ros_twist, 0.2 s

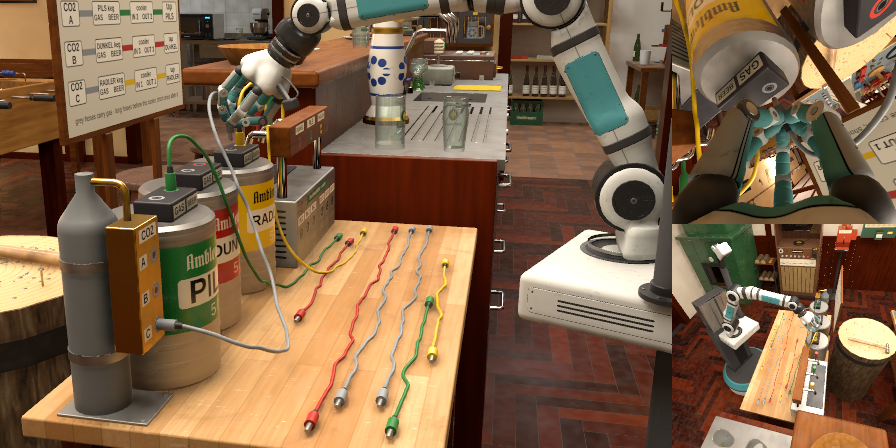R 733 258 341, 61 21 -76, 71 27 65, 10, tips 0 -12 142, 12 -4 143, 10 9 144, -9 9 143, -11 -4 143. Base. Camera -281 1355 547, 56 -79 -27, -82 -58 0

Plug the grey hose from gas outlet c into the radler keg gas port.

twist: {linear: {x: 0.001, y: 0.001, z: -0.002}, angular: {x: 0.00, y: 0.00, z: 0.00}}
gripper: {position: 0.000}
thumb: {thumb_x: 0.000, thumb_y: 0.000, thumb_z: 0.000}
index: {index_x: 0.000, index_y: 0.000, index_z: 0.000}
middle: {middle_x: 0.000, middle_y: 0.000, middle_z: 0.000}
ring: {ring_x: 0.000, ring_y: 0.000, ring_z: 0.000}
little: {little_x: 0.000, little_y: 0.000, little_z: 0.000}
cmd_vel: {linear: {x: 0.000, y: 0.000}, angular: {z: 0.00}}
